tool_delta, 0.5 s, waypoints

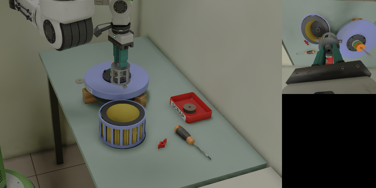R -50 729 1347, 1 100 0, -56 1 83, 26. Base. Camera 998, 2 54 84, 100 -3 0

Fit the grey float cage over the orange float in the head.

R447603429500500500490 B500500500
